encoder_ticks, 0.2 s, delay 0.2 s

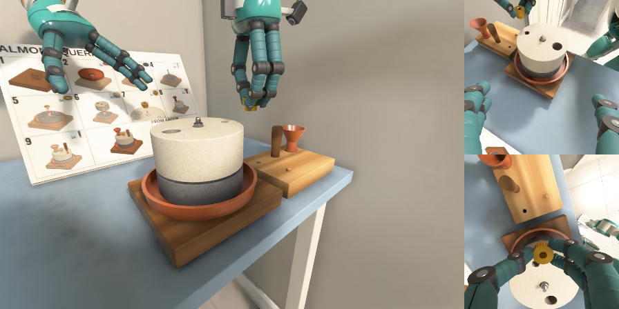R joints 114 31 -73 75 96 -94 -142, 523 28 972, 0 0 -100, -85 -52 0, 18, tips 0 -18 145, 12 17 146, -12 17 146. L joints 70 64 -21 75 -67 105 -165, 519 267 993, -17 -65 -74, -97 26 -1, 126, tips 0 76 146, 12 -74 147, -12 -75 146. Torso joints 431. Base. Head 8 22. Camera 195 13 1004, 92 13 -37, 14 -99 0
3348,2396,1218,2900,3141,980,431,18,0,-18,145,12,17,146,-12,17,146,2844,2771,1805,2899,1283,3242,175,126,0,76,146,12,-74,147,-12,-75,146,431,0,0,2048,2138,2297

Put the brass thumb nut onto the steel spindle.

3381,2294,1235,2877,3142,969,198,3,0,-8,141,12,10,144,-12,9,143,2843,2770,1804,2899,1282,3241,174,126,0,76,146,12,-74,147,-12,-74,146,432,0,0,2048,2138,2297
